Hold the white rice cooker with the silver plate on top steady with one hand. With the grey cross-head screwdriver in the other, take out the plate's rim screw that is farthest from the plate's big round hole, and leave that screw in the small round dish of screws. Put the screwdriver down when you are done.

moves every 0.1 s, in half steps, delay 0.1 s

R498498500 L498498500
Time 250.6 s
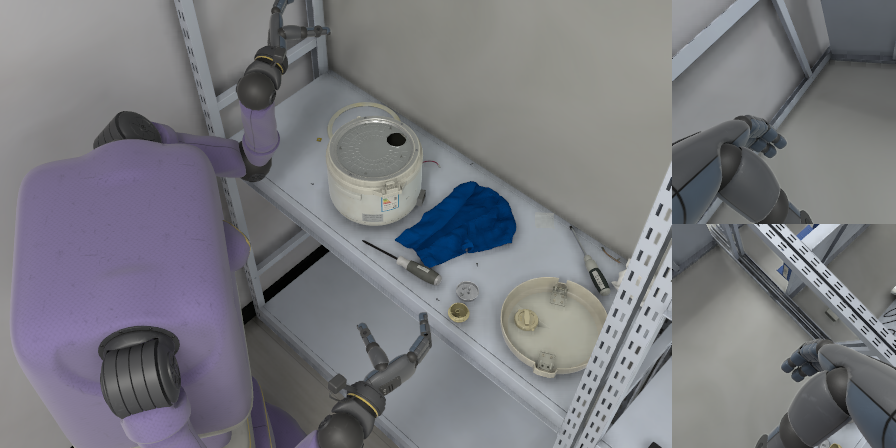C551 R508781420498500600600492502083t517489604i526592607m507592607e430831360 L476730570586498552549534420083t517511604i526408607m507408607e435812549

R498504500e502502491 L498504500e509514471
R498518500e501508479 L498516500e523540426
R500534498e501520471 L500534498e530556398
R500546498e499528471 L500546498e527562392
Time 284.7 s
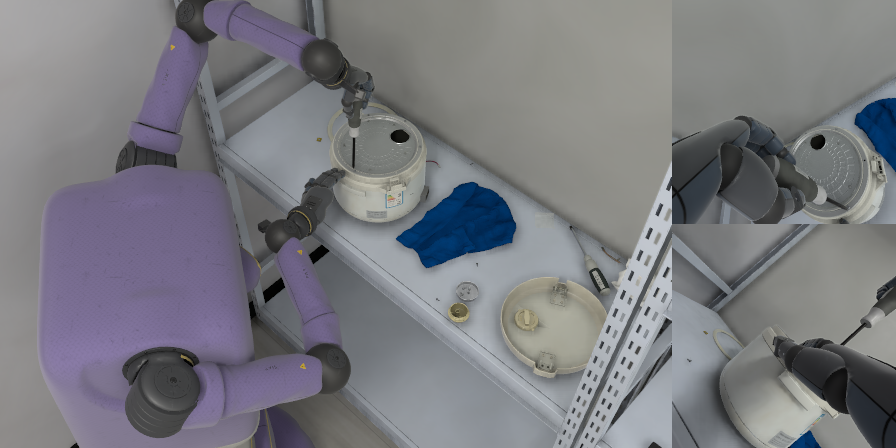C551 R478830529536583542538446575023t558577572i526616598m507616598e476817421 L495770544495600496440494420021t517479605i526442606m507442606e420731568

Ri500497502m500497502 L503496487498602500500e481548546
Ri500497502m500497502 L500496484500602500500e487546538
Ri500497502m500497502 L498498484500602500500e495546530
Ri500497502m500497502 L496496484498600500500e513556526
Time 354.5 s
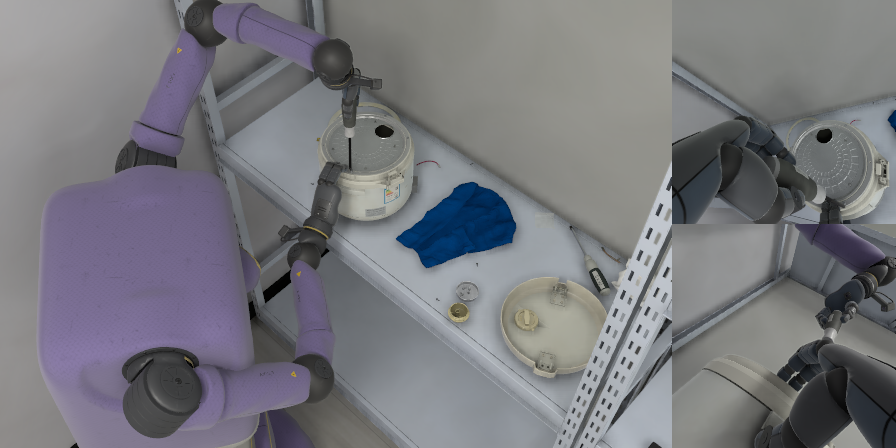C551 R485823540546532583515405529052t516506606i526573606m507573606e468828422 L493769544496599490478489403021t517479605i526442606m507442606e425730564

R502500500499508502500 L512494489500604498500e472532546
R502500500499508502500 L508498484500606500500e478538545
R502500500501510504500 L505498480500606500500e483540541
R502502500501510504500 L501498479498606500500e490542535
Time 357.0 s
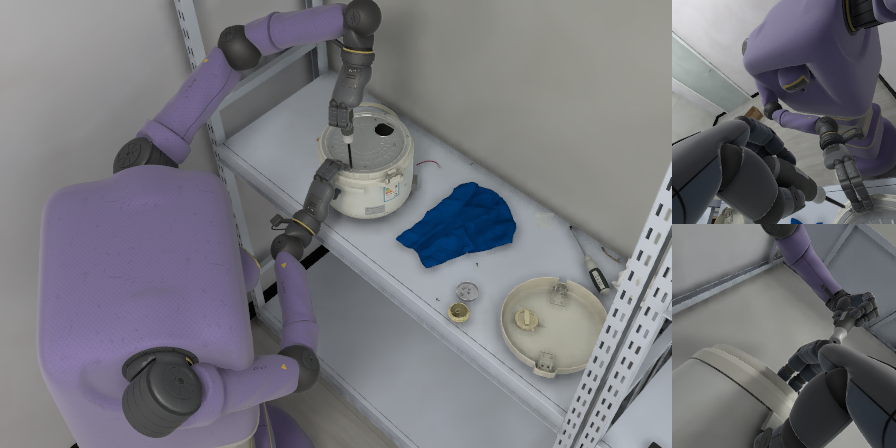C551 R484823541562532572520405525055t516503605i526574606m507574606e461831429 L491769536505599509532490594021t517479605i526442606m507442606e437753572

R497498497t501494500i500509500m500508500 L499494496
R497498497500498500500t501497500i500504500m500504500 L499494496
R499498496500494500500t501501500
R501498496500486500500t500502500i500499500m500499500
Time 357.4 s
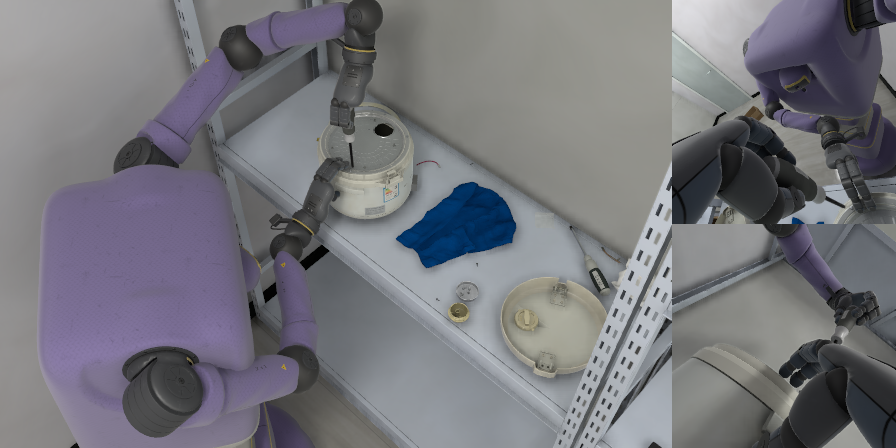C551 R484824541561533572521406526069t517497606i526582606m507582606e461831428 L491768536505599509532490594021t517479605i526442606m507442606e437752571

R501496496500480500500m500499500
R501498496500478500500i500499500
R499498496500478500500e527482483
R499498496500478500500
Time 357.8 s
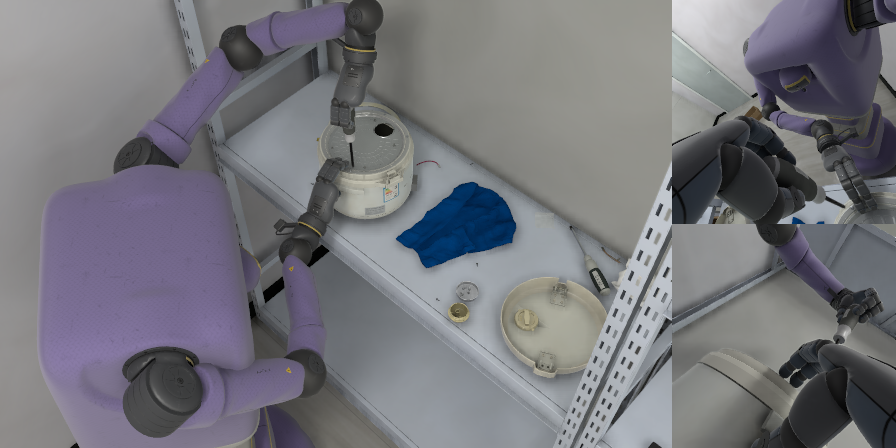C551 R484823541552533579518406528067t517499606i526581606m507581606e465830425 L491768536505599509532490594021t517479605i526442606m507442606e437752571

R499496496500476500500
R501498496500478500500
R501498496500480500500
R501498498500484500500
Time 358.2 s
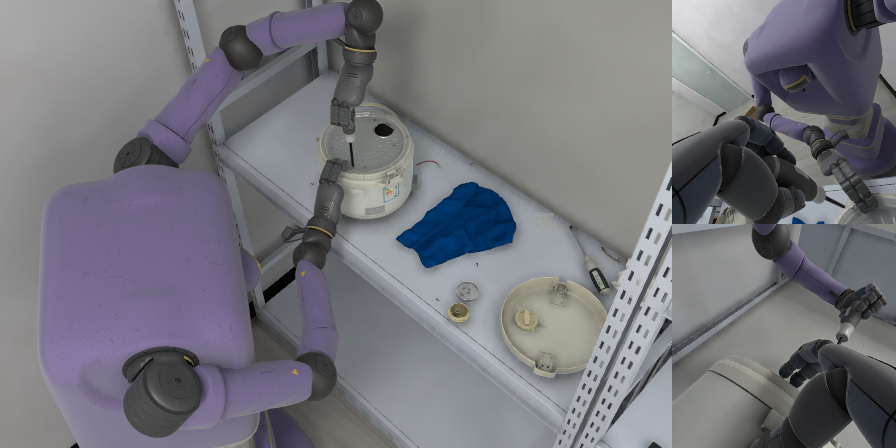C551 R484824541538533586513406530066t517499606i526581606m507581606e470826422 L491768536505599509532490594021t517479605i526442606m507442606e437752571

R501496498500490500500
R497496497500494500500
R497496497
hold
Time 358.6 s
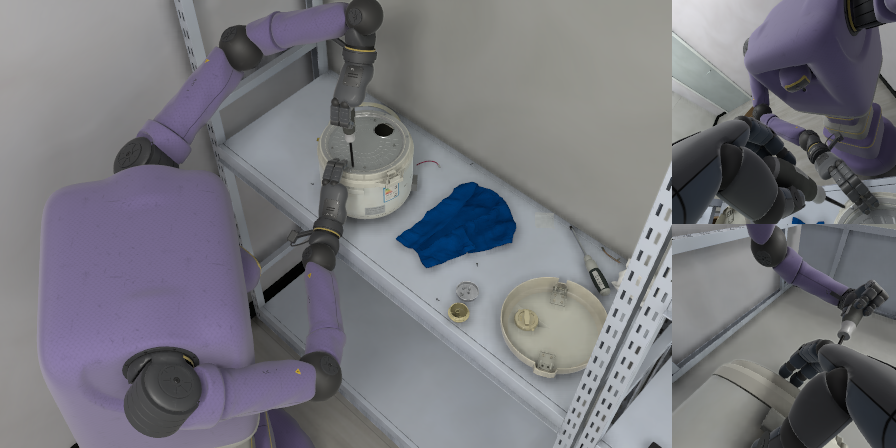C551 R485824541530533589510406532067t517499606i526581606m507581606e472824421 L491768536505599509532490594021t517479605i526442606m507442606e437752571

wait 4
R498494499
hold
R497496497
hold
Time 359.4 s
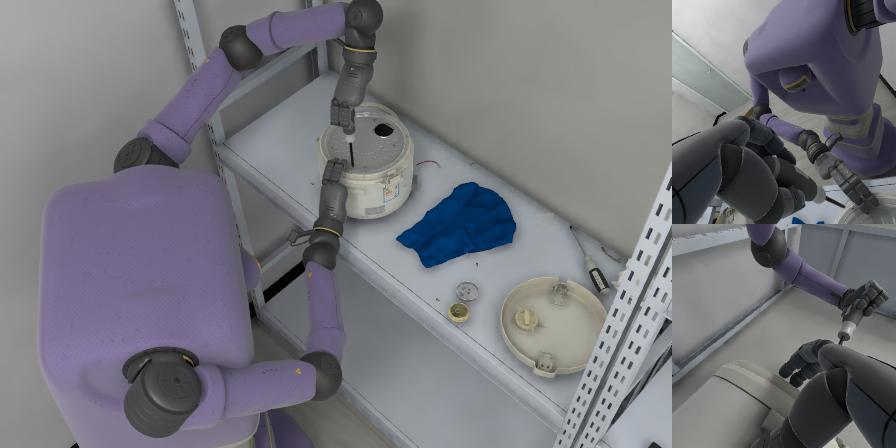C551 R485823541530533589510406532067t517499605i526581606m507581606e472824421 L491768536505599509532490594021t517479605i526442606m507442606e437752571

Rt500502500i500499500m500499500
R497498497t500508501i500494500m500497500
R495500495t500505500i500495500m500495500
Rt500505500i500495500m500495500
Rt500503500i500499500m500495500
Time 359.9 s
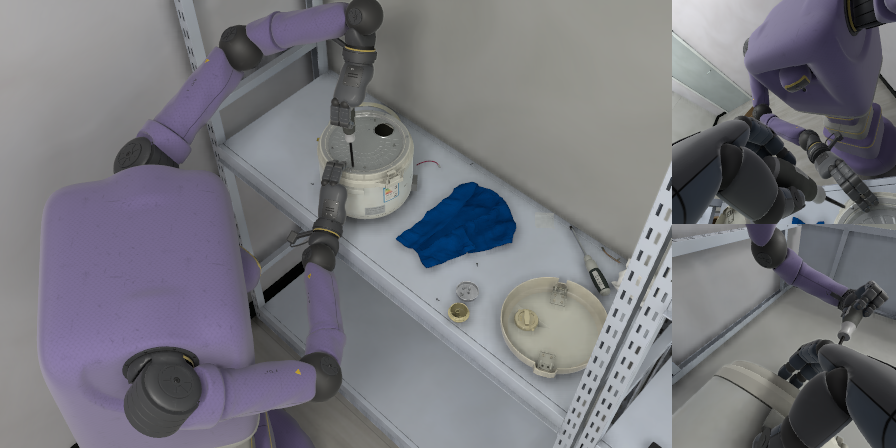C551 R484824541530533589510406531058t517504606i526578606m507578606e472824421 L491768536505599509532490594021t517479605i526442606m507442606e437752571

Rt500504500m500500501
Rt500503500i500497500m500498500
Rt500513500i500490500m500494500
Rt501523498i500482498m500490500
Rt502528496i500479497m500488499
hold
Rt502528495i500479496m500489498
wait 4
L497498497500502500500
L495498497500504500500
R498496499 L493498498498506500500
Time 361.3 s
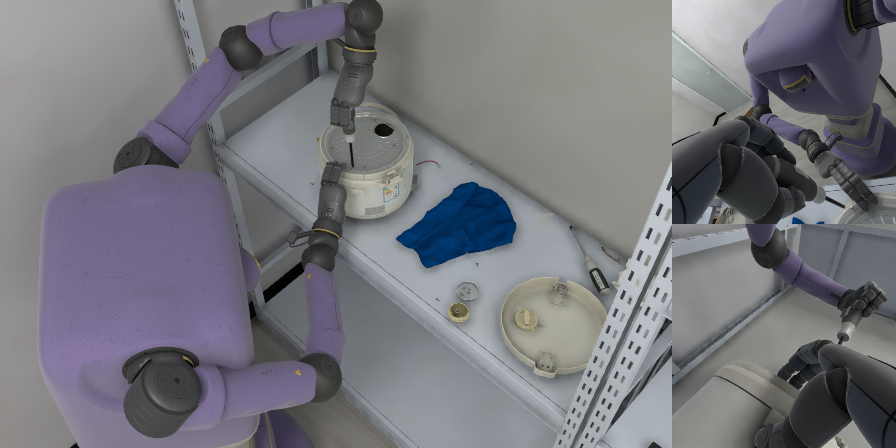C551 R484824541530533589510406531053t517507606i526575607m507575607e472824420 L491768536505599509532490594021t517479605i526442606m507442606e437752571

R497494497 L493498498498506500500
R497494495 L493498498498506500500
R496494491 L493496496498508500500
R495492487 L493496496498508500500
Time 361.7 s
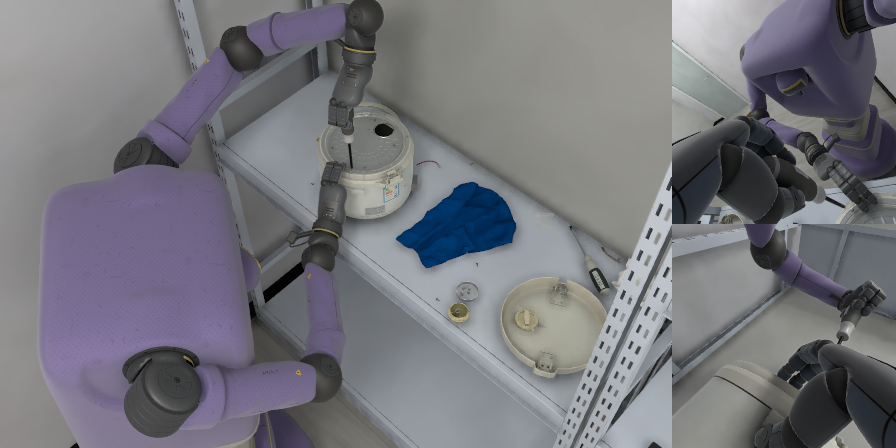C551 R484824541530533589510406532052t517507606i526575607m507575607e472824420 L491768537505600507536491593021t517479605i526442606m507442606e437753571

R494492485 L493498496498506500500
R494494485 L493498496498506500500
R492494485 L493496496498506500500
R492494485 L495496495498506500500
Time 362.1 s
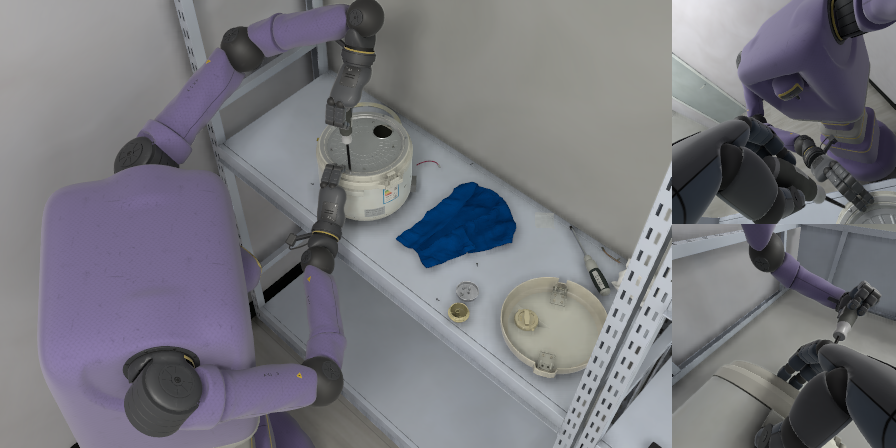C551 R484824539530533589510406532052t517507606i526575607m507575607e472825418 L490769536505600505541493591021t517479605i526442606m507442606e438753572

L495498497500506500500
R496494491
hold
R497494495
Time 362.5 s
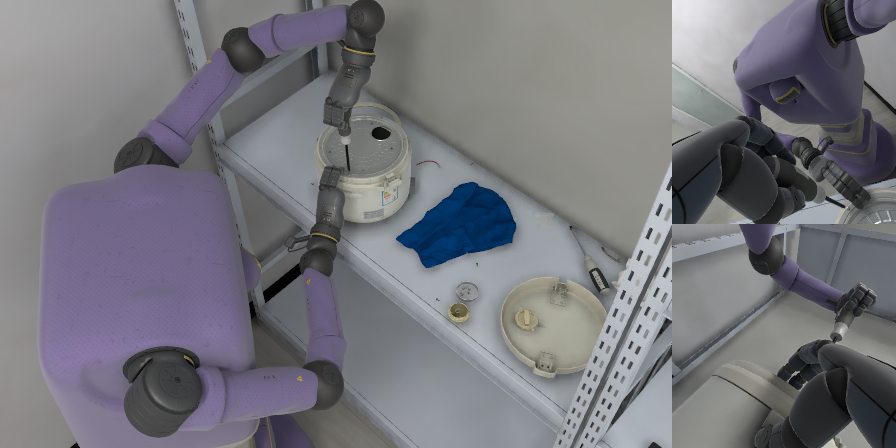C551 R483823538530533589510406531052t517507606i526575606m507575606e472826417 L489769536505600505544494589021t517479605i526442606m507442606e438754571

hold
hold
L497500497
R500494498
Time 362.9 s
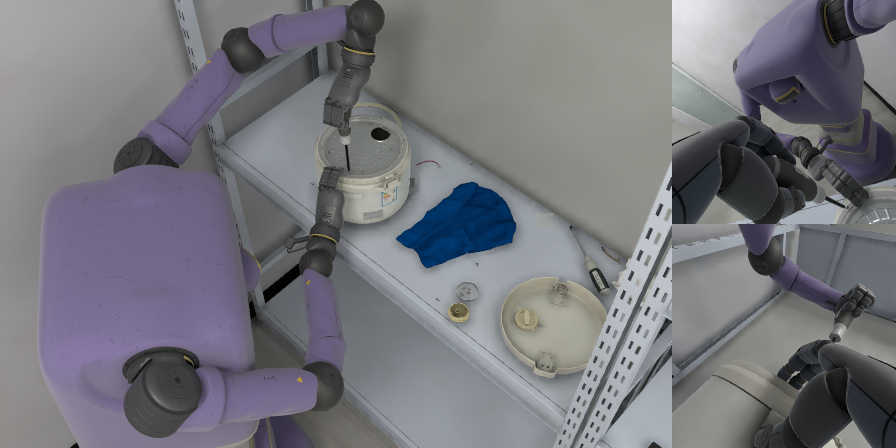C551 R483823537530533589510406531052t517507606i526575606m507575606e472826417 L489769536505600505544494589021t517479605i526442606m507442606e438754571

R500494498 L495500497
L495502497
hold
L498498499
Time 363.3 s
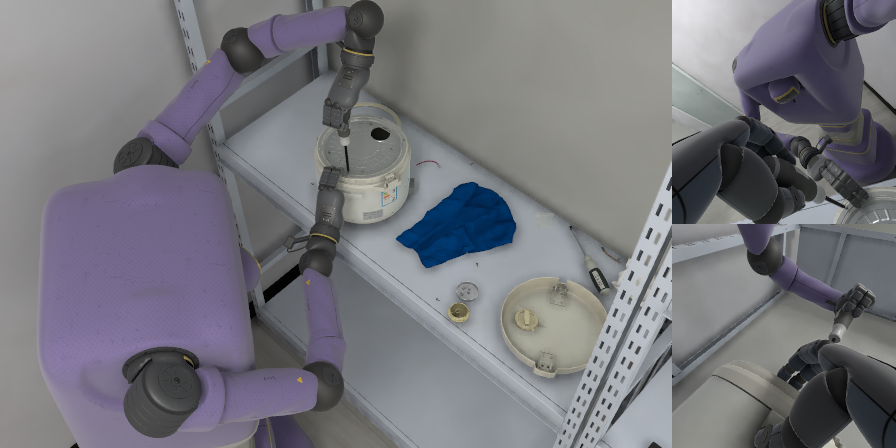C551 R483823537530533589510406532052t517507606i526575606m507575606e473826416 L489770536505600505544494589021t517479605i526442606m507442606e438754572

hold
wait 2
L497500497
L497502497
L500502498
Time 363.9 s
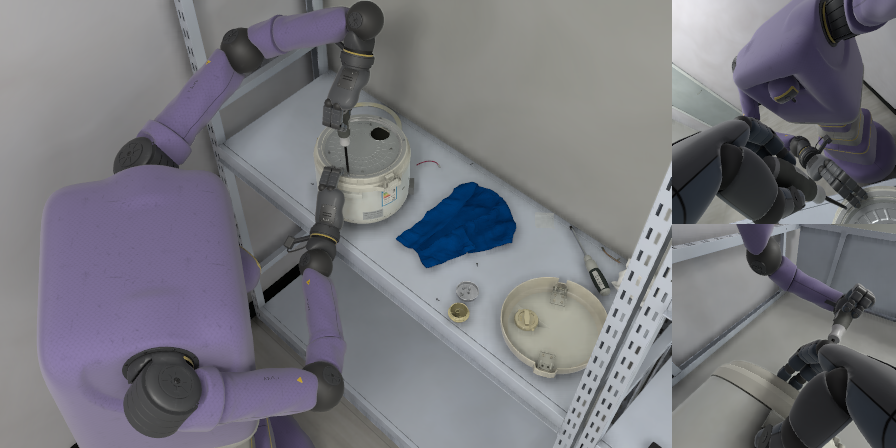C551 R483823537530534589510406532052t517507606i526575606m507575606e473825416 L489770536505600505544494589021t517479605i526442606m507442606e438754572

L500502498
L497502497500498500500
L497500497500488500500
L499498496500474500500
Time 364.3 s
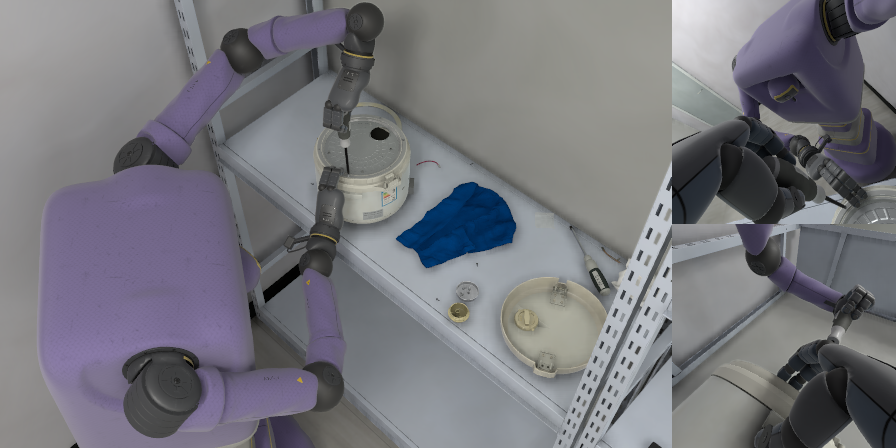C551 R483823537530534589510406532052t517506606i526574606m507574606e473825416 L489771536504600505543494590021t517479605i526442606m507442606e437755572

L501498496500452500500e476494518
L503500495500432500500
L503498497500420500500
L505498497502416500500
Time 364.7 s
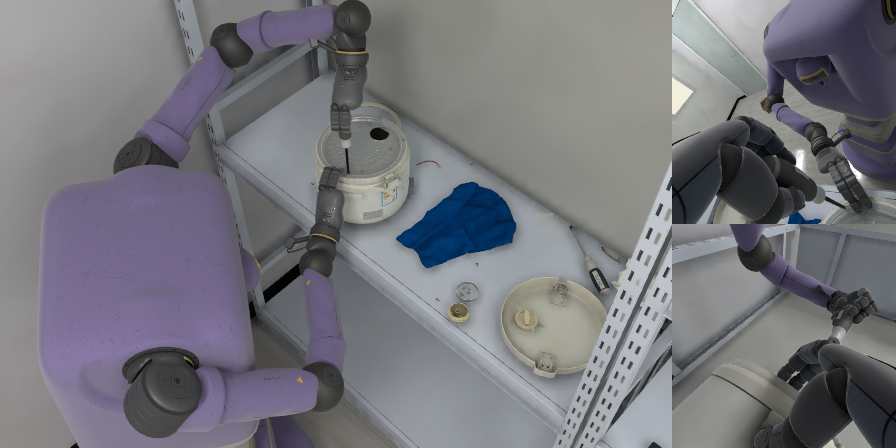C551 R483823537530533589510406532052t517506606i526574606m507574606e473826416 L489771536502600506505494600021t517479605i526442606m507442606e432754577

L506500499502414500500e454490524
L506500499500414500500
L504498501500414500500
L502498501500414500500
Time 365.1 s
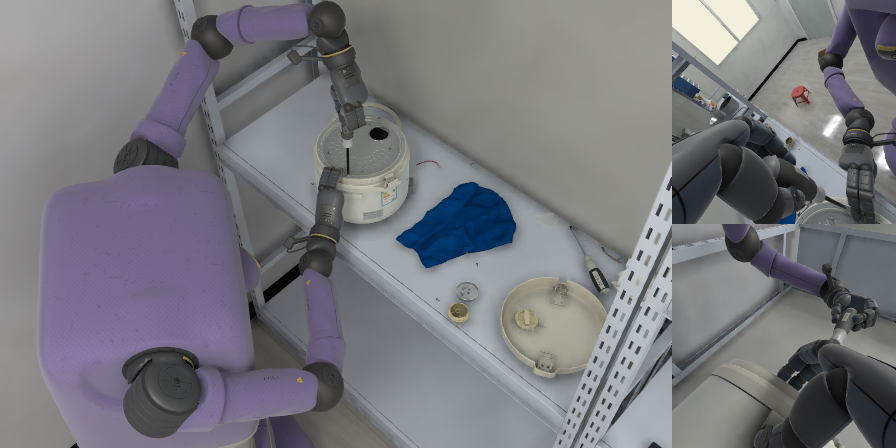C551 R483823537530533589510406532052t517506606i526574606m507574606e473826416 L491771536498600506445494583021t517479605i526442606m507442606e422753582

L502500501502414500500e468476504
L502500501502414500500
L501500504500412500500
L501500504500412500500
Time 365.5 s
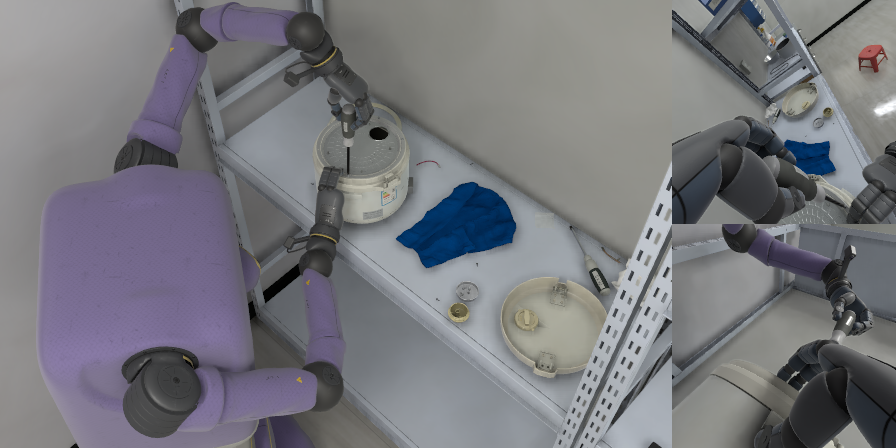C551 R483823537530533589510406532052t517506606i526574606m507574606e473825416 L492771537496600504406494535021t517479605i526442606m507442606e414749584

L499500504500414502500
Ri500482497m500491499 L499498504500414502500e512460472
L497500505502414501500
L495500503502412501500
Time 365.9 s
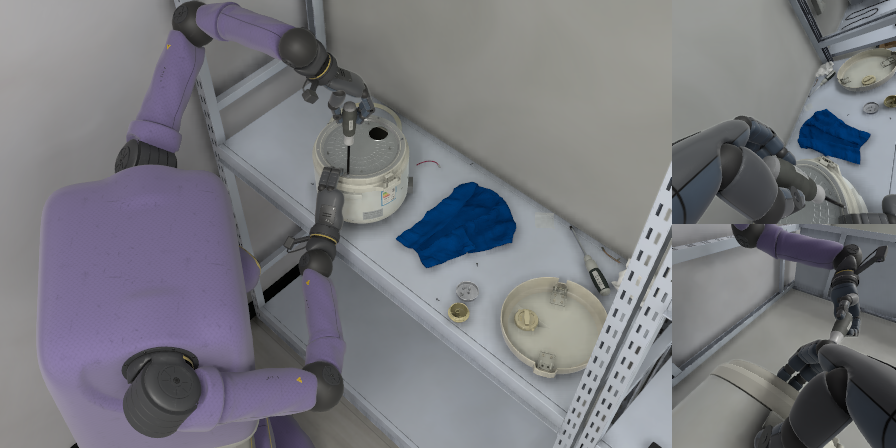C551 R483823537530533590510406532052t517506606i526574606m507574606e472826416 L492771539494600499404494472021t517479605i526442606m507442606e414743580

L495498503500412500500e527460458
L495498503500414500500
L492498502500414502500
L492498500502414501500e537470450
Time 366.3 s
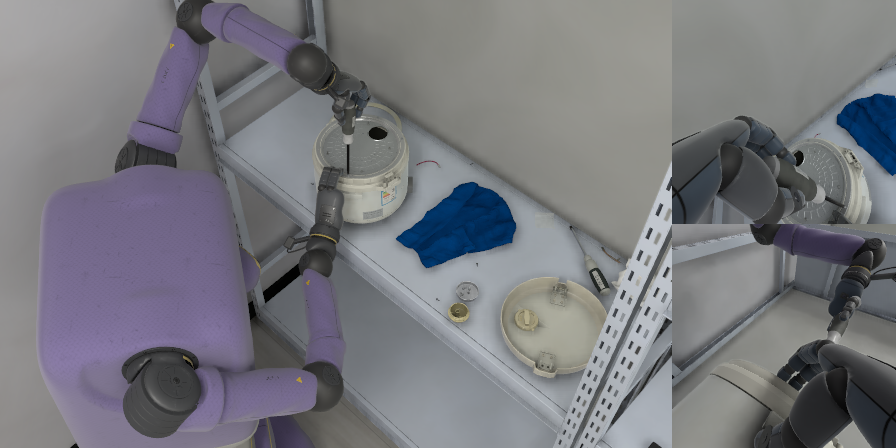C551 R483823537530533590510406532052t517506606i526574606m507574606e472825416 L492771540495600495440494420021t517479605i526442606m507442606e419734572

L492500500502416500500e535474450
L492498500500424500500e533484457
L494498500500442500500e527492469
L495498497500462500500
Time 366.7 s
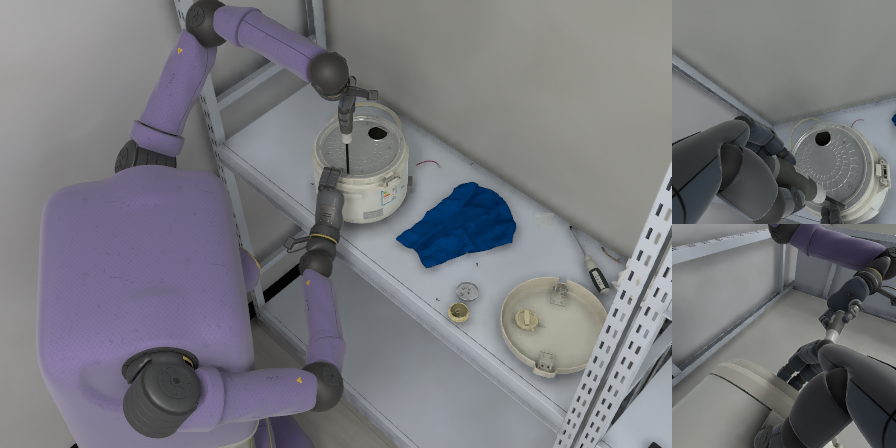C551 R483823537530533590510406532052t517506606i526574606m507574606e472825416 L490771541498600494493493400021t517479605i526442606m507442606e426729562

L495496497500480500500
hold
L498492499
L499488496
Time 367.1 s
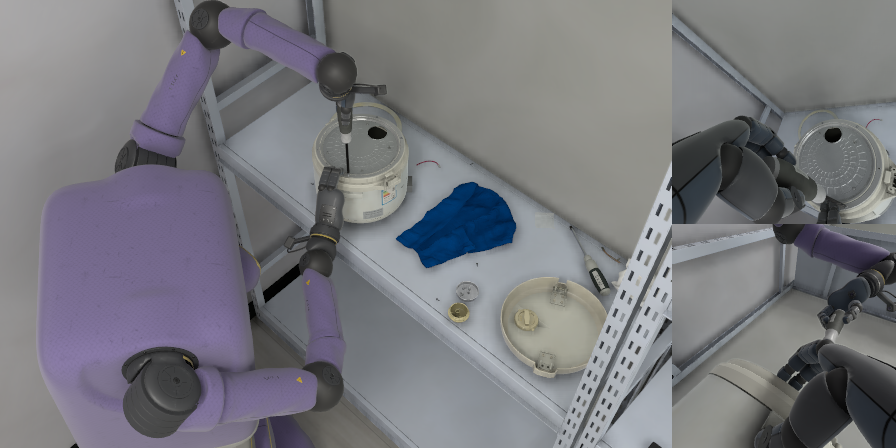C551 R483823537530533590510406532052t517506606i526574606m507574606e472825416 L490771541499600494507494400021t517479605i526442606m507442606e428728560

L499486496
hold
L498492499
hold
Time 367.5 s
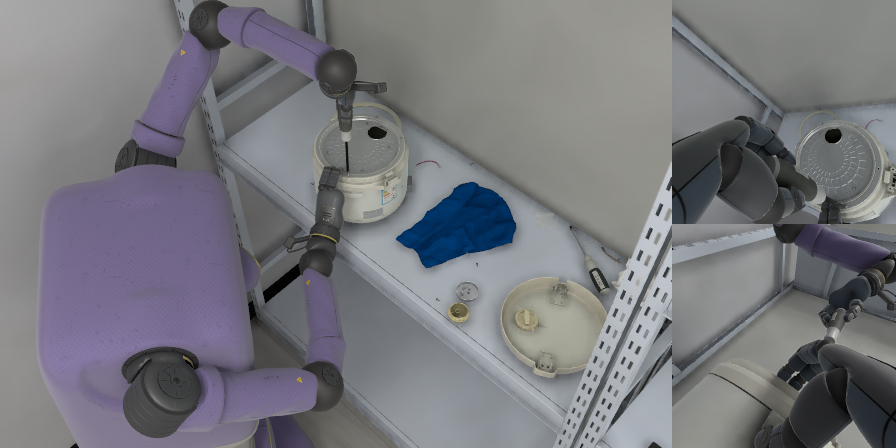C551 R483823537530533590510406532052t517506606i526574606m507574606e472825416 L490769541499600493506493400021t517479605i526442606m507442606e428728559

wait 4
L498498499
hold
hold
hold
L500496498500518500500
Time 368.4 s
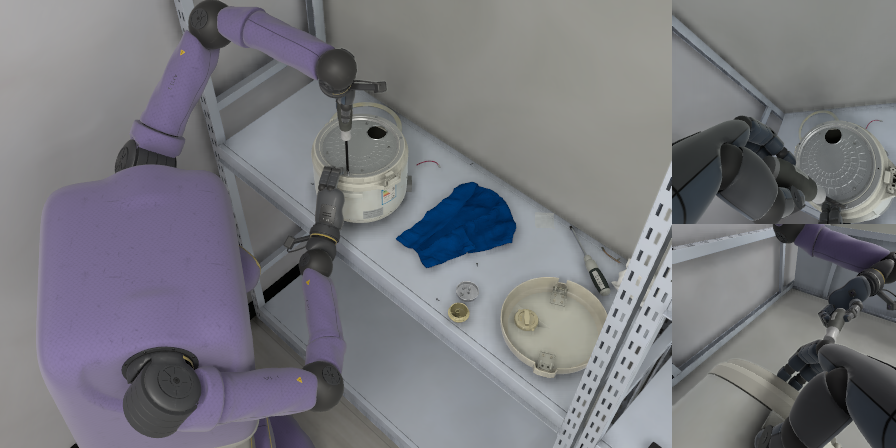C551 R483823537530533590510406532052t517506606i526574606m507574606e472825416 L490769541499600493506493400021t517479605i526442606m507442606e428728559

L502494500500538500500
L504492499498564500500
L505492497498586500500e465518544
L505494495500598500500e463524548
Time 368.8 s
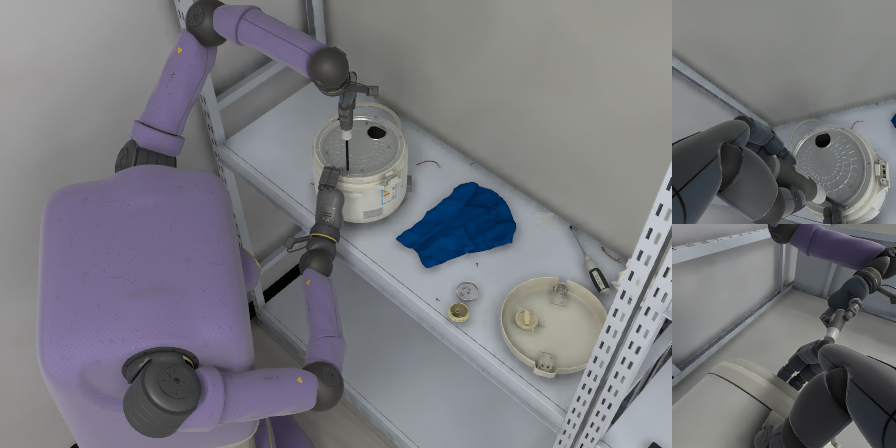C551 R483823537530533590510406532052t517506606i526574606m507574606e472825416 L491768541497600494479493402021t517479605i526442606m507442606e425729564

L504496493500602500500
L504496491498602500500
L501498489498600500500e474544546
L499498488500602500500e479542538
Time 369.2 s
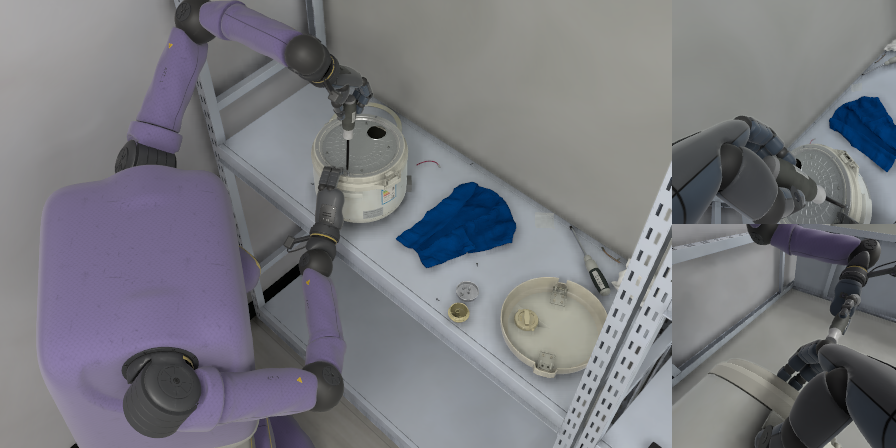C551 R483823537530533590510406532052t517506606i526574606m507574606e473825416 L492768540494600497419493442021t517479605i526442606m507442606e418736575

L499496486500602500500e487542532
L497496488498600500500e498542525
L495496489498598500500e508536517
L494498491500598500500e517532510
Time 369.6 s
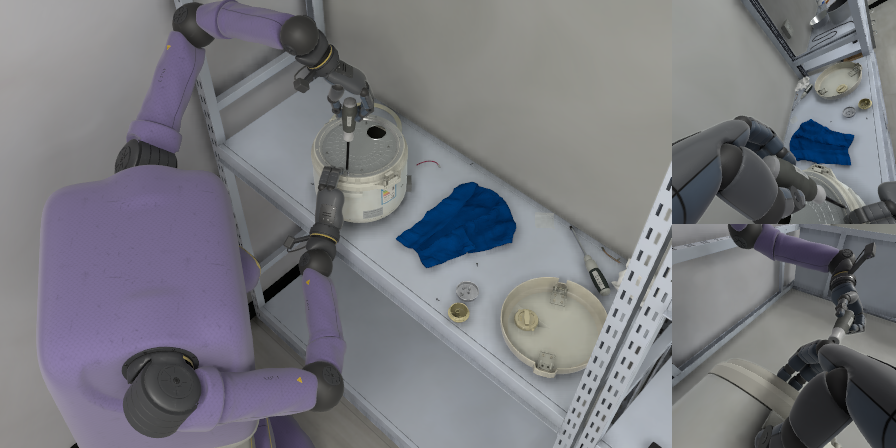C551 R483823537530533590510406532052t517506606i526574606m507574606e473825416 L492768538494600502401494512021t517479605i526442606m507442606e414745582

L494498491500598500500e527526501
L492498492500600500500e537522493
L490496492500602500500e548518484
L490496492500604498500e558512475
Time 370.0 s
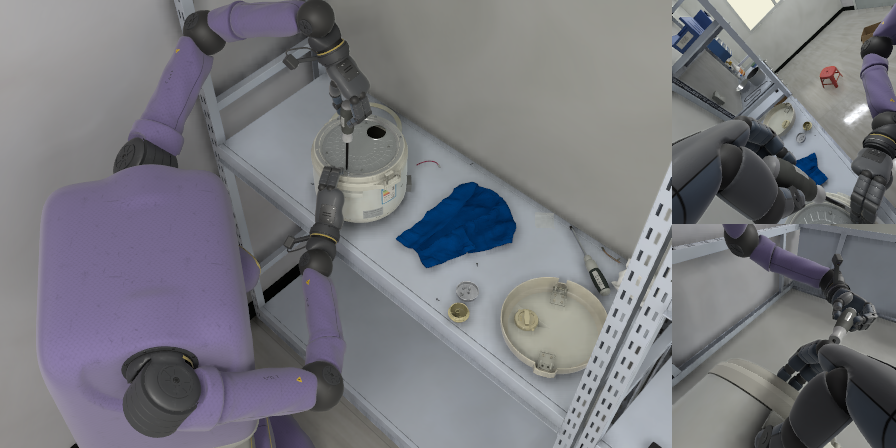C551 R483823537530533590510406532052t517506606i526574606m507574606e473825416 L491768537497600505434494575021t517479605i526442606m507442606e419751583

L488496495498602499500e560506469
L489496499500600500500e561506462
L490498500500598500500e562504458
L491500498500578500500e547500464
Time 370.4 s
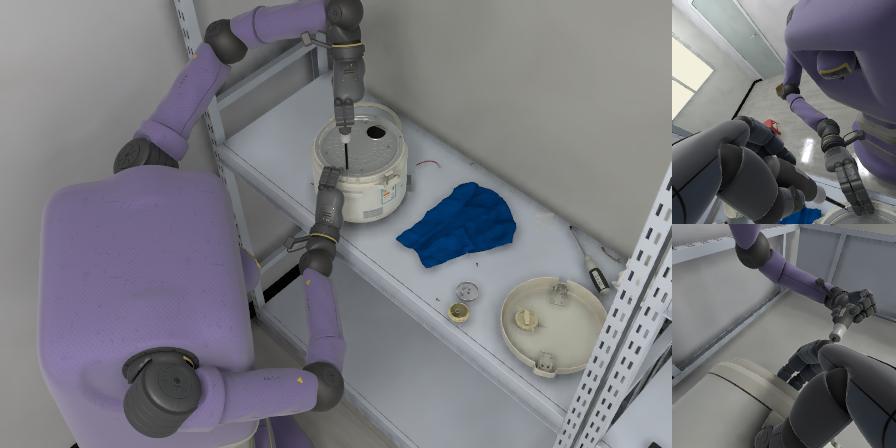C551 R483823537530533590510406532052t517506606i526574606m507574606e473826416 L490768537502600506503494600021t517479605i526442606m507442606e431753577

L493502498500552500500
L496504499500528500500
Rt504529495 L498504499
hold
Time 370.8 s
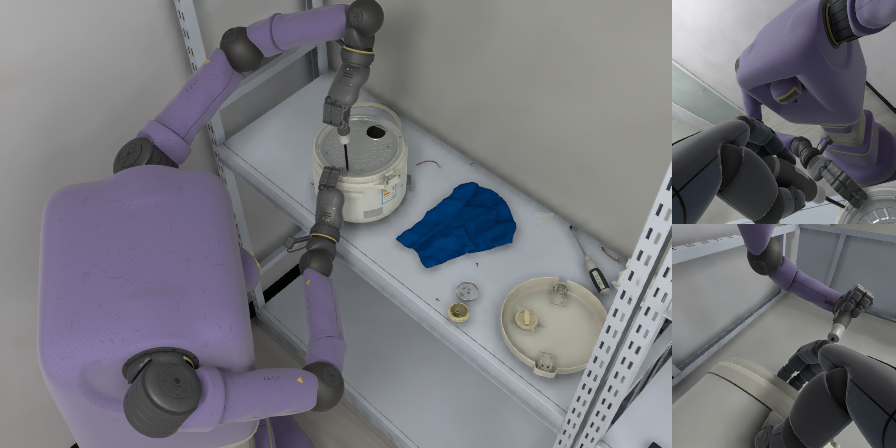C551 R483823537530533590510406532052t516506606i526574606m507574606e473825416 L489769537504600504545495589021t517479605i526442606m507442606e438754572

hold
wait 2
L498498499
L498502499
L500504498
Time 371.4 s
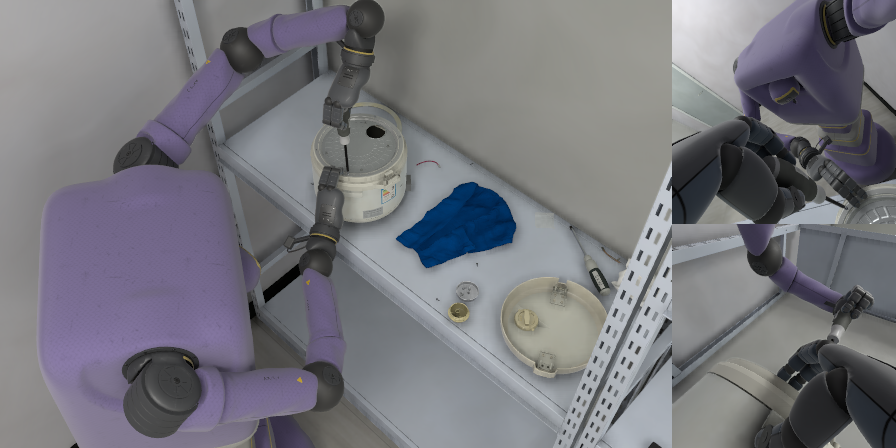C551 R483823537530533590510406532052t517506606i526574606m507574606e473825416 L489769537504600504544494589021t517479605i526442606m507442606e438754572

L500502498
L498500499
L497500497
L497500497
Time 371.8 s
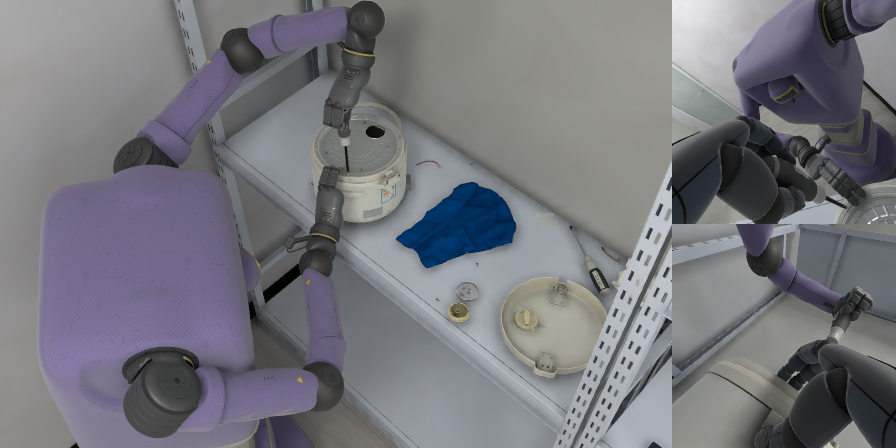C551 R483823537530533590510406532052t517506606i526574606m507574606e473825416 L489770537504600504544494589021t517479605i526442606m507442606e437755572

L499500496502488500500
L501500498502474500500
L503500497500454500500
L503500495500436500500
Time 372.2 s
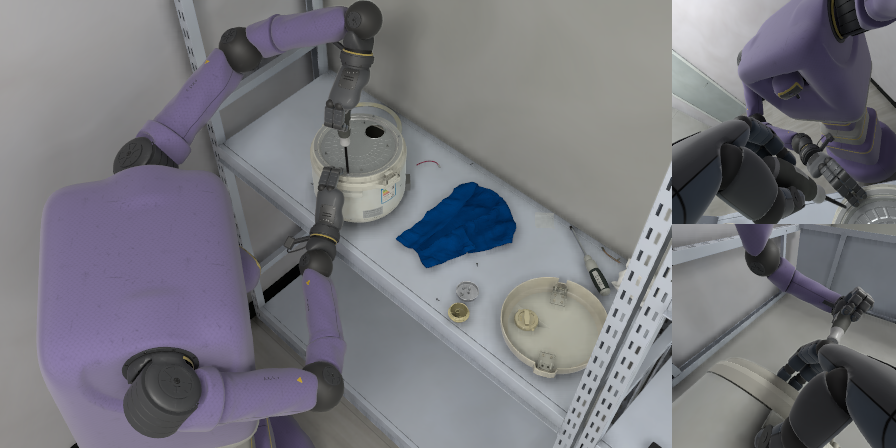C551 R483823537530533590510406532052t517506606i526574606m507574606e473825416 L489771537504600505536494593021t517479605i526442606m507442606e436755573

L503500497502424500500e452498532
L505500497502418500500
L506500499500416500500
L506502499500416500500e454492522
